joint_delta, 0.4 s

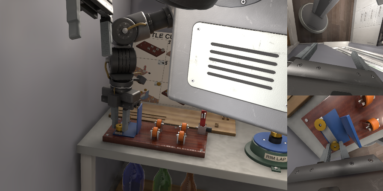R joints 69 24 -95 77 -73 -16 45, 533 -208 906, 0 0 -100, -99 -12 0, 27. L joints 123 -13 -124 92 -70 59 -163, 393 46 1222, -42 34 -84, -19 88 44, 110. Torso joints 909. Camera -72 497 1358, 56 -75 -35, -79 -61 5

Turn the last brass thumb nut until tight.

R499500501498499498528490 L500499499499500501499500
